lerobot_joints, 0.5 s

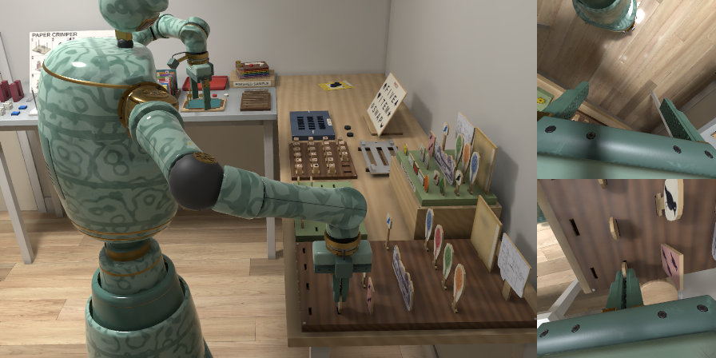R joints 87 96 -100 96 -114 80 -87, 339 -583 43, 0 -1 -100, 91 -42 1, 3. L joints 113 61 -90 141 -113 113 -137, 320 221 220, 0 0 -100, 0 100 0, 110. Torso joints 306. Base. Camera -122 -1271 748, 36 81 -47, 91 -42 -2
{"right_j1.pos": 86.9, "right_j2.pos": 95.5, "right_j3.pos": -100.4, "right_j4.pos": 95.9, "right_j5.pos": -114.5, "right_j6.pos": 80.2, "right_j7.pos": -87.2, "right_grip.pos": 3, "left_j1.pos": 112.6, "left_j2.pos": 61.0, "left_j3.pos": -89.6, "left_j4.pos": 141.2, "left_j5.pos": -112.9, "left_j6.pos": 113.3, "left_j7.pos": -136.7, "left_grip.pos": 100, "t1.pos": 305.6, "forward.pos": 0.0, "left.pos": 0.0, "turn_left.pos": 0.0}

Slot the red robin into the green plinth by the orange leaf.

{"right_j1.pos": 93.2, "right_j2.pos": 95.9, "right_j3.pos": -91.6, "right_j4.pos": 106.1, "right_j5.pos": -122.6, "right_j6.pos": 100.1, "right_j7.pos": -85.6, "right_grip.pos": 0, "left_j1.pos": 113.4, "left_j2.pos": 61.0, "left_j3.pos": -89.9, "left_j4.pos": 141.1, "left_j5.pos": -112.4, "left_j6.pos": 113.2, "left_j7.pos": -136.7, "left_grip.pos": 100, "t1.pos": 304.0, "forward.pos": -0.1, "left.pos": 0.0, "turn_left.pos": 0.0}
